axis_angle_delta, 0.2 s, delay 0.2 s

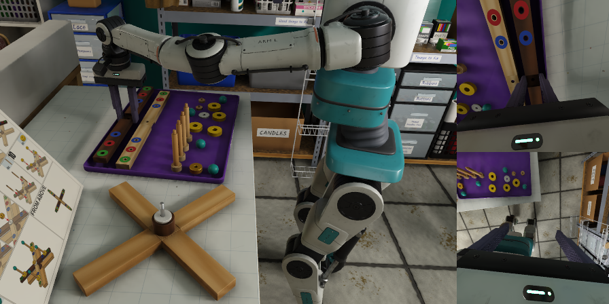R 278 -128 347, 0 0 -100, 0 -100 0, 128. L 642 181 32, 2 -9 -100, 98 19 0, 34. Base. Camera 102 991 568, 22 -79 -57, -95 -29 3

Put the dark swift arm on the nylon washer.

right position: 0.0 0.0 0.0
left position: -2.2 2.4 7.4; rotation: -0.08 0.08 -0.99 3.0; gripper: 0.1
base: 0.0 0.0 0.0
